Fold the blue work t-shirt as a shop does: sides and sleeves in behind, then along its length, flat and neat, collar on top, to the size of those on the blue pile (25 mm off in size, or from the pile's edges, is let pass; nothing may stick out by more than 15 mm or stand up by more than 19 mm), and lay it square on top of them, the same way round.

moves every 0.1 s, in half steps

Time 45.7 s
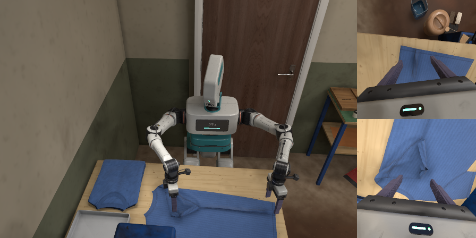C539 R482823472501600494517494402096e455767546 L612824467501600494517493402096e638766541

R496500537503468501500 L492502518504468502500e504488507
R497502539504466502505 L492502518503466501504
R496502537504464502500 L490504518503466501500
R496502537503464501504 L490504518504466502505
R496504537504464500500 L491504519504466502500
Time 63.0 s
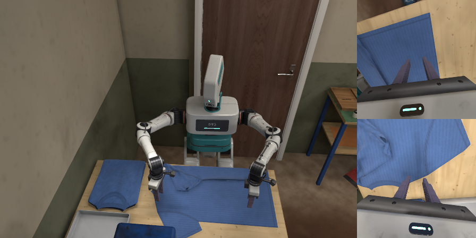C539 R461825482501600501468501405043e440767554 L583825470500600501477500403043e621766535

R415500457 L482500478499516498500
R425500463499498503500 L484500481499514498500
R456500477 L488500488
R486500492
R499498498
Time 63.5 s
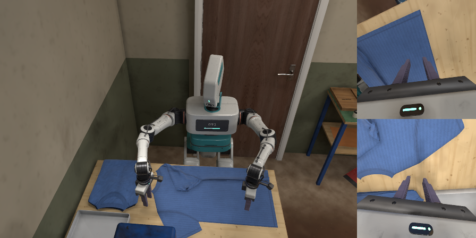C539 R448825476500600501469501405043e446770549 L580825467500600500469500405043e614767533

hold
hold
hold
B503500505
B514500519
L502502499 B528501537
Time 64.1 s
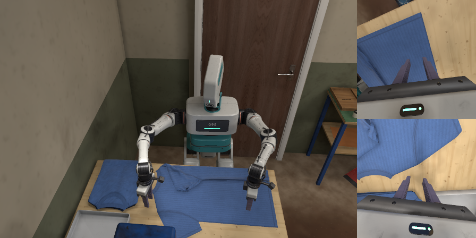C539 R451825472500600500471500404043e447770545 L583824466501600500472500404043e616767532

R506504494 L505506497501500502500 B538502550
B540502553
B536501547
B525501533
R497498502 B510500514
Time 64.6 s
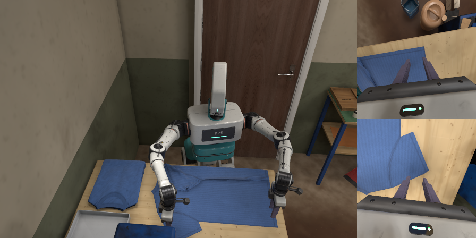C539 R480825438500600501488501401043e463770510 L611826455499600500489500401043e632767527

R495496503 L497496502
hold
hold
hold
hold
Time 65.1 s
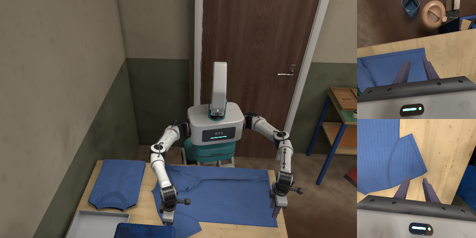C539 R480825438500600500488500401043e463770510 L611825456500600500489500401043e632767527

hold
hold
R504508495500500500497 L502510496500500500497
R509518492 L503522494
R512526488500498500500 L503532489
R512530488 L503534489
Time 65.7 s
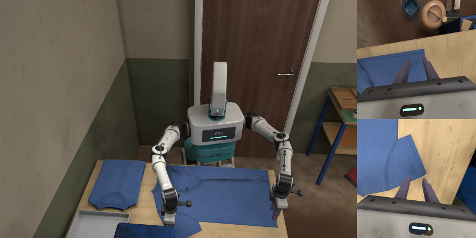C539 R481828436500600500489500401040e465771509 L612829454500600500489500401040e631770526

R512534488 L503536489
R510536489 L504538491
R508538490 L503536494
R508536493 L501532495500498500500
R505532497 L502528496
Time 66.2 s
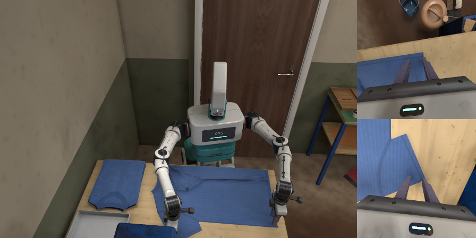C539 R484838434500600500489500401040e468776507 L613839452500600500489500401040e630775525

R503528498 L501524497
R502522499500498500500 L502518499
R502516499 L500514500
R500510500 L500510500
R500506500
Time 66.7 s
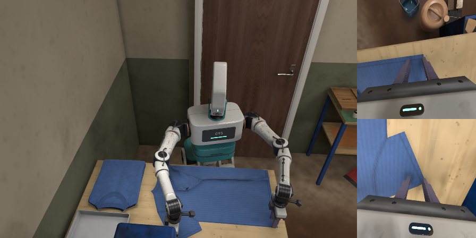C539 R484843434500600500490500401040e468779507 L613843452500600500490500401040e631777525

L500506500
R500504500
hold
hold
R500504500500500500494 L499506498500500500493
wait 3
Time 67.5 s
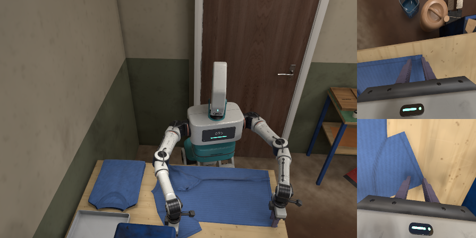C539 R484843434500600500490500401040e467779507 L613843452500600500490500401034e630778525

hold
hold
R500504500500500500494 L500504500500500500495
R499504503 L499504503
R500504504500500500495 L500506504500500500495
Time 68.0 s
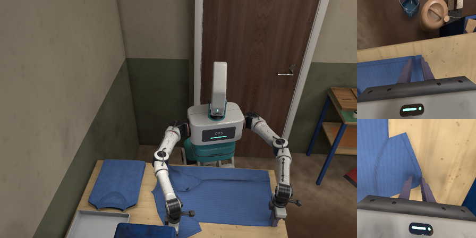C539 R484843434500600500490500401028e467779507 L613843452500600500490500401028e631777525

R500504507 L501506506
R500504507500500500494 L501504506500500500494
R500504507 L501504506
R500504504502500499495 L501506506500500500495
R499504505 L500504507e510492506
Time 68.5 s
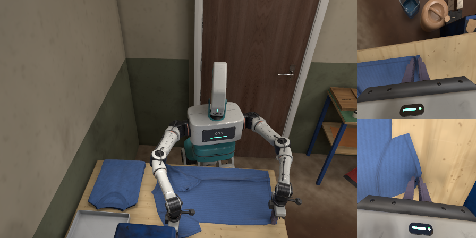C539 R485843436500600500490500401013e464778508 L613843454500600500490500401013e634777526

R500504507501500502494 L501504506500500500494
R500504507501500502494 L502504508500500500494
R501504506 L502506508
R502504511 L502504511
R501504509 L502504511
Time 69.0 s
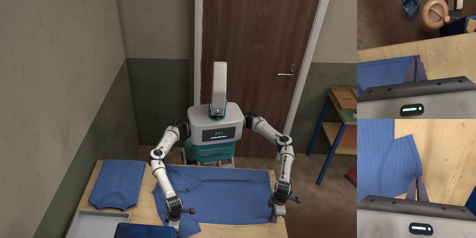C539 R485843438500600500490500401005e461777509 L613843455500600499490499401006e637775527

R499504505
hold
hold
hold
hold
R499488503 L502498499
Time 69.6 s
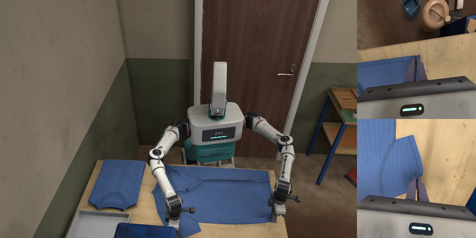C539 R485843438500600500490500401005e461777509 L613843456500600499490499401006e638775528

R500468504 L502492499
R501446509 L503482501
R502432515 L502476503
R503422524 L502472508
R503416533 L502470511
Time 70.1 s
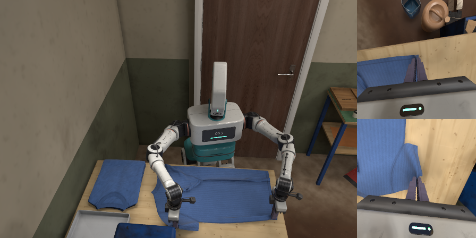C539 R485826443500600500490500401005e459771511 L614838457500600500490500401005e638773528

R503414545 L502470515
R506418557 L502470520
R506426566 L503474524
R507434575e461468537 L502476527e519480517
R508446581e459472540 L503480528e520480518
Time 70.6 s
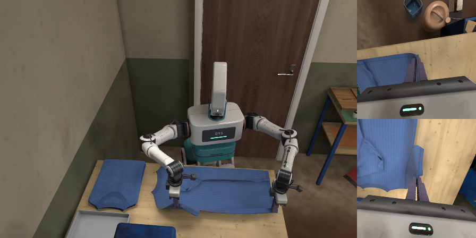C539 R487805460500600499490499401005e450761520 L614830463500600499490499401005e643768532

R508456581e460480538 L503484528e522486517
R507468579e462478538 L503490528503500501500e519490517
R508478577e467480538 L504492526
R508488565e472492531 L503496524
R507494552e478498522 L501498518
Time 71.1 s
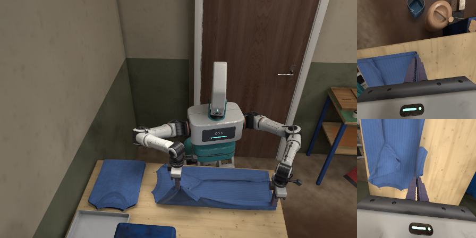C539 R489799480500600499490499401005e440756530 L615828470500600500490500401005e649765537

R504500539 L503498512
R502500527 L501498509
L500500504
R501500502
hold
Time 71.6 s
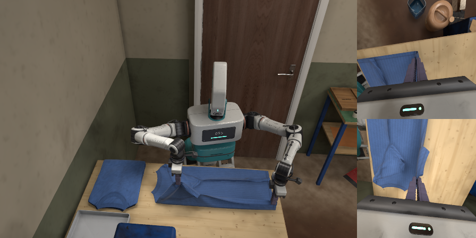C539 R490798485500600500490500401005e437756532 L615828472500600500490500401005e651765538

hold
hold
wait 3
R501500497 L501500497 B499500500
R500500493 L500500493 B497500500
R501500490 L501500490 B494500500
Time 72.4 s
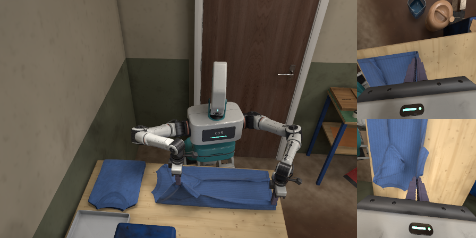C539 R490799484500600500490500401005e438756532 L615828472500600501490501401005e650765538

R504500486 L503500485 B492500500
R503500482 L502500480 B490500500
R503500477 L503500477 B489500500
R504500475 L504500475 B487500500
R504500472 L504500472 B486500500
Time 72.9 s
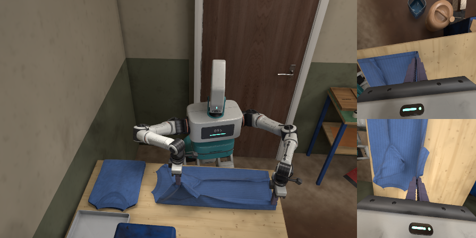C539 R490799484500600501490501401005e440756535 L615828472500600501490501401005e645766540

R503500470 L504500472497500499500 B485500500
R503500470 L503500470 B485500500
R504500472 L503500470 B485500500
R506500471 L505500469 B485500500
R504500472497502499500 L506500471 B486500499
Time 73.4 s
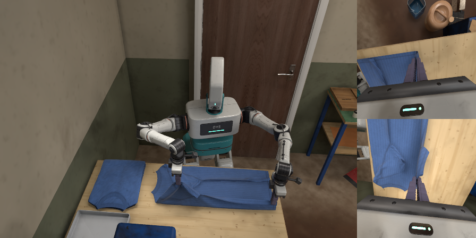C539 R490799485500600501490501401005e445755539 L615828472500600500490500401005e636768544

R504498475 L504500475 B487500499
R502500476 L503500477 B488500500
R504500479 L502500480 B490500500
R504500484 L502500483 B492500500
R502500487 L502500487 B494500500
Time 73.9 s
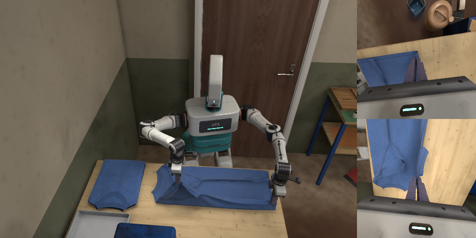C539 R490799485500600500489500401005e448755542 L615828472500600500489500401005e625771546

R500500493 L502500492 B496500500
R501500497
hold
hold
hold
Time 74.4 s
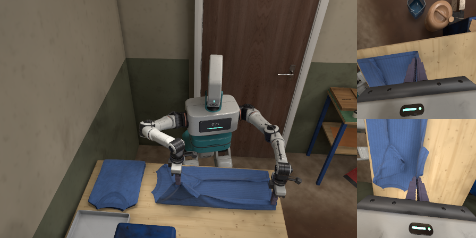C539 R490799485500600499489500401005e448755543 L615828472500600500489500401005e623771546

hold
L500500500
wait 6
R503506521 L502502508
R505514541 L505506516
R507518552500498500500 L506506522
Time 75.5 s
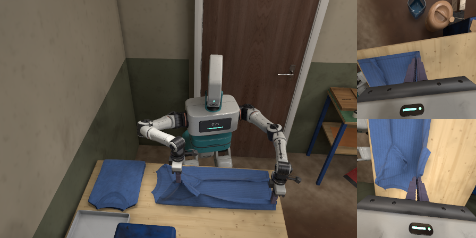C539 R490801490500600499489499401005e445756545 L616828474500600499489499401005e627771547

R507522556 L504508523
R506530557 L504512523
R505534555 L503514521
R505536553 L503514521
R506538550 L502514520
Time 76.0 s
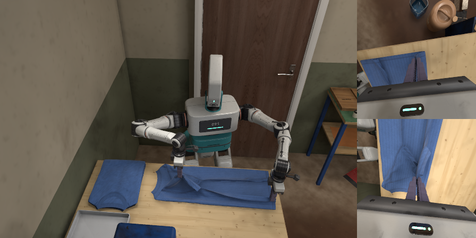C539 R492809505500600499490499401005e435760550 L617832480500600499490499401005e638770552

R505536544 L501514518
R503532537e483506515 L502514515
R503518521e491502508 L501508509
R501506506e498502501
hold
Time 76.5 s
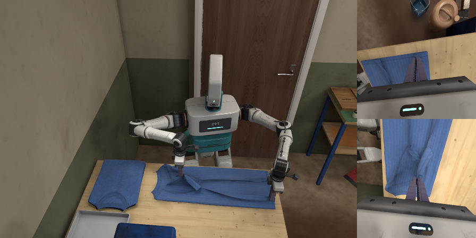C539 R493815512500600499490499401005e431762553 L617834483500600499489500401005e642771554

R500500500502500499500
hold
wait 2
L502500499
L501500497
hold
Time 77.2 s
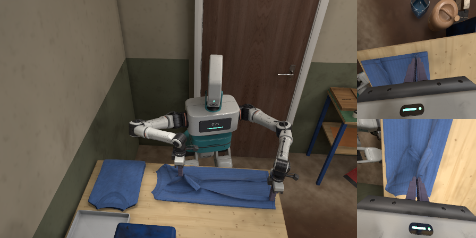C539 R493815512500600500490500401005e431762553 L617834482500600500490500401005e642771553

hold
hold
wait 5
R501512509 L502504503
R502526520 L501508506
R503536528 L501510506
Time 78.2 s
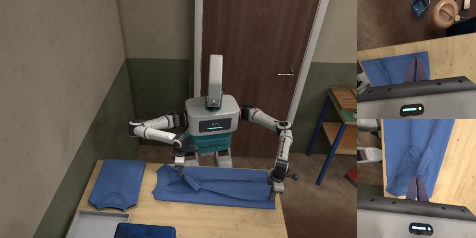C539 R493818514500600500490500401005e430763554 L617835483500600500489500401005e643772554

R502538531 L501512506
R503542533 L501514509
R504544535 L501514509
R504546535 L502514508
R504546535 L501514506
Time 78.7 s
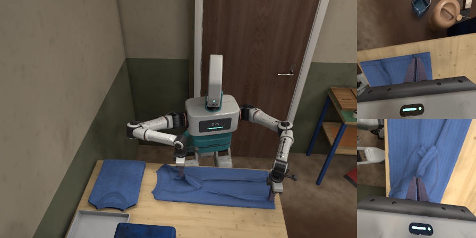C539 R494829523500600500490500401005e426768556 L617838485500600500489500401005e645773555

R504544535 L500514504
R504540530e494506506 L500514504e504498502
R503538524 L500514504
R502532515 L501510502
R501520509 L501508502
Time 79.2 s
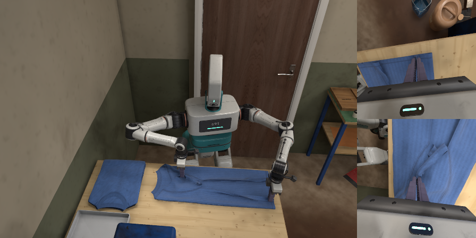C539 R495840530500600500490500401005e425771557 L617842486500600499489499401005e646773556

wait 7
R500502500
hold
hold
hold
R500500500500500500513 L500502500503500501512
R500498504 L499500503
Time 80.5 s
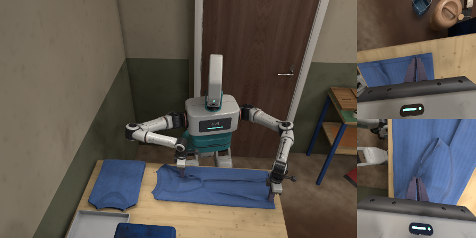C539 R495841531500600500490500401005e424772557 L618842486500600500490500401005e646774556

R502496508501500502527 L500498507500500500526
R502496511 L502498515
R504498514500500500508 L503498517500500500511
R505502520 L503500521
R505502525 L503500524
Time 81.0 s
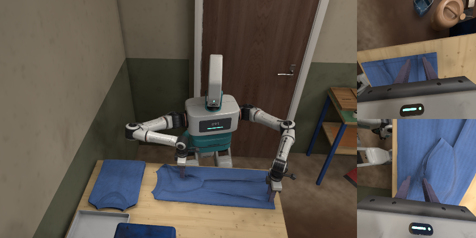C539 R496841535500600500490500401040e424771557 L618842490500600500489500401040e650773558

R506502526 L503502528
R506502529 L502502531
R506502529 L503502533
R506502529 L503502533
R507500528 L504502530
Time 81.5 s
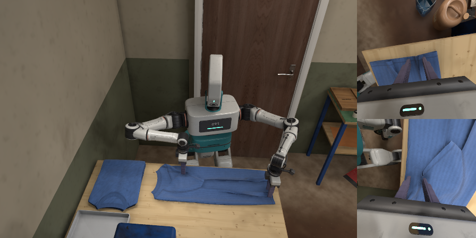C539 R497841542500600500490500401040e424771558 L619842498500600500490500401040e657773564

R506496526 L503498528e516492519
R504488523 L503488524
R503476517 L501476518
R502460508e502474508 L501462509
R501450502e502474508 L501450502
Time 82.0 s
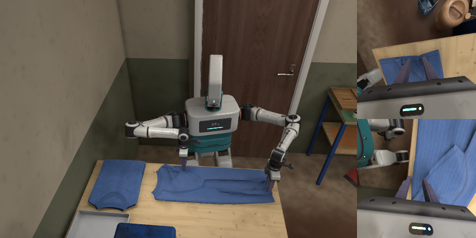C539 R498836547500600500490500401040e424768559 L619837504500600500490500401040e659770568

R501444497e501480506 L501444497
R499448494e503484505 L499446494
R499468494 L499468494
R499490498 L499490498
hold
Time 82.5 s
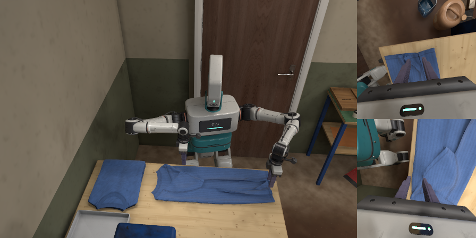C539 R498825547500600500490500401040e425764560 L619827503500600500489500401040e658766567

L500500500
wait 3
R500502500 L500502500
Re499492498 Le503492501
Re499486498 Le503486501
Re498484497 L500502500e504484500
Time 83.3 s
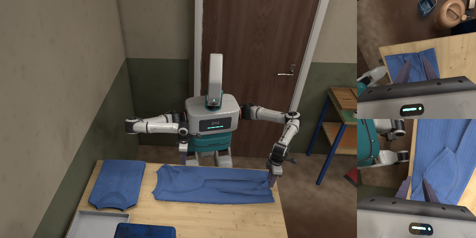C539 R498825547500600500490500401040e425763560 L619826503500600500490500401040e658764567

Re498484497 Le504484500
Re498480497 Le504480500
R500502500e498476497 Le504480500
Re499476494 Le504478500
Re499476494 Le503476498
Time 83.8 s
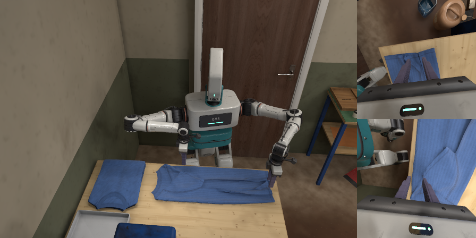C539 R498826547500600500490500401040e424757559 L619827503500600500490500401040e659759567

R500500500e499474494 Le503476498
Re499474494 Le503476498
Re501476495 Le503478498
R500500500e500480496 L500500500e502482499
Re500484496 Le502484499
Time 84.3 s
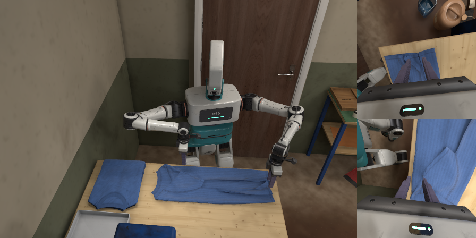C539 R498826547500600500490500401040e424750557 L619827503500600500489500401040e659753566

R500498500 L500498500
R500498500e501490497 Le500490500
hold
hold
hold
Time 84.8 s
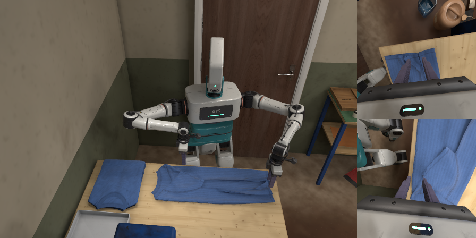C539 R498826547500600500490500401040e424748556 L619827503500600500490500401040e660751566

hold
hold
R509498488500508500500 L494498501500494500500
R517500478500518500500 L488498503500490500500
R521500473500522500500 L484500505500488500500
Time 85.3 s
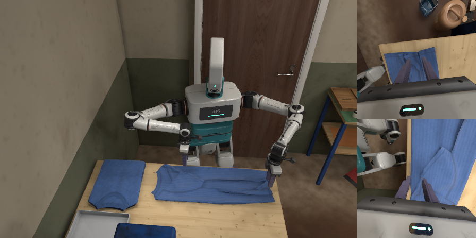C539 R501825544500600500481500402040e426748554 L618827504500600500495500400040e659751566

R525500471500524500500 L482500506500486500500
R526500469500526500500 L481498507500486500500
R526500466500528500500 L480498505500484500500
R528498465499528498500 L480498505500484500500
R532498463497530499500 L478500506500484500500
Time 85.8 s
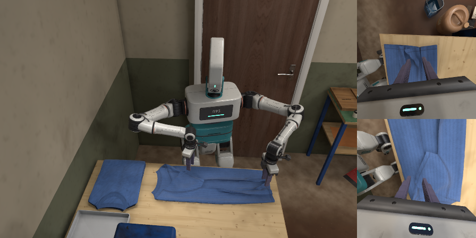C539 R508825534500600500456500410040e434746547 L612826505500600500509500400040e658750564

R532500460498530501500 L476500507500482500500
R532500460500532500500e539488475 L476498507500482500500
R532500460499534498500e536488479 L476498507500482500500
R534498459499534498500 L476498507500480500500
R535500456500534500500 L475500508500480500500
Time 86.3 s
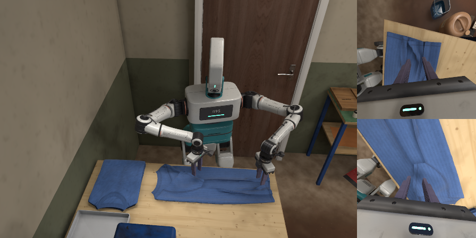C539 R517825523500600500430500428040e444743540 L606826507500600500527500404040e656749563

R535500456500534500500 L475500508500480500500
R536500455497536499500 L475498508500480500500e489490493
R536498455497536499500 L475498508501480502500e490488494
R536500455500536500500 L475500508501478502500
R536500455500536500500 L474500506500478500500
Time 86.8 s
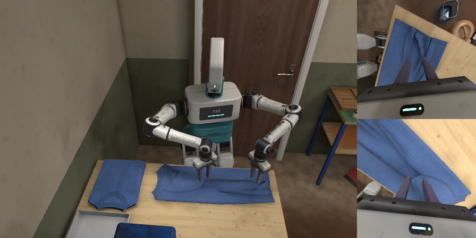C539 R527825511499600501410500456040e456743533 L598826509500600500546500411040e653747561

R536500455499536498500 L472498507500480500500
R536498455497536499500 L474498506500480500500
R536498455498536501500 L475498508500480500500
R535500456500534500500 L475498508500480500500
R535500456499534498500 L475498508500480500500
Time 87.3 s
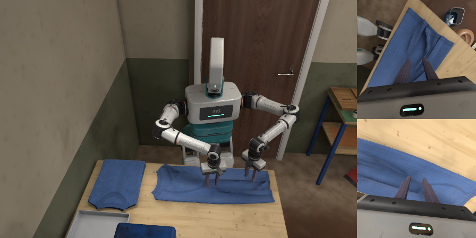C539 R537825499500600501401500489040e469744529 L591825511501600500563500422040e649746558

R533500457497534499500 L475500508500480500500
R533500457498534501500 L476500507500480500500
R532500460500532500500 L476500507500482500500
R531500461499530498500 L476498507501482502500
R531500461497530499500 L478498506501482502500
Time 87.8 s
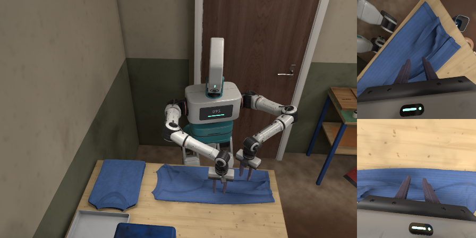C539 R546825487500600501402500520040e482746527 L585825513500600500576500435040e645745556

R530500464498530501500 L480500505500484500500
R529500467500528500500 L481500507500486500500e485488495
R526500469499526498500 L481500507500486500500e489488497
R524500470497524499500 L482498506500486500500
R522500471498522501500 L484498505500486500500
